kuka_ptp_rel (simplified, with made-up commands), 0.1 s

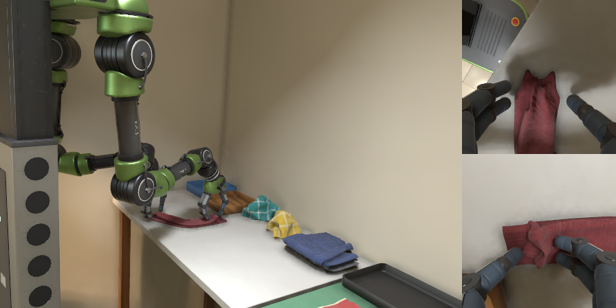R joints -16 1 101 -19 -66 -151, 521 -125 831, 0 0 -100, -98 19 0, 40, tips 0 -29 146, 12 28 147, -12 28 147. L joints -46 -12 114 -37 -84 -115, 359 30 830, 1 0 -100, 93 36 0, 68, tips 0 43 146, 12 -42 147, -12 -42 147. Torso joints 655. Base. Camera -501 -1237 1376, 69 70 -20, 72 -69 6

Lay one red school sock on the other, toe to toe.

R: PTP_REL {A1 0.07, A2 0.12, A3 -0.12, A4 0.04, A5 0.03, A6 -0.07}
R: GRIP(40.2)
L: GRIP(68.4)
